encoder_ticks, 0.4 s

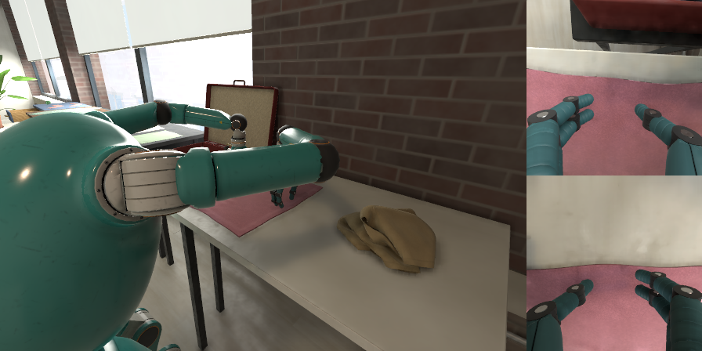R joints 105 52 -73 84 89 -87 -125, 579 -141 118, -1 0 -100, -100 1 1, 56, tips 0 -37 145, 12 36 146, -12 36 146. L joints 114 48 -85 80 -83 82 55, 586 108 128, 0 1 -100, 100 -1 -1, 55, tips 0 37 145, 12 -36 147, -12 -36 147. Torso joints 379. Base. Camera -89 -630 552, 69 62 -38, 67 -75 0
3245,2643,1217,3003,3062,1055,630,56,0,-37,145,12,36,146,-12,36,146,3350,2598,1085,2953,1099,2981,2672,55,0,37,145,12,-36,147,-12,-36,147,379,0,0,2048

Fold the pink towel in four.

3239,2625,1214,2979,3053,1063,618,56,0,-37,145,12,36,146,-12,36,146,3340,2596,1082,2948,1092,2970,2666,56,0,37,145,12,-36,146,-12,-36,146,379,0,0,2048
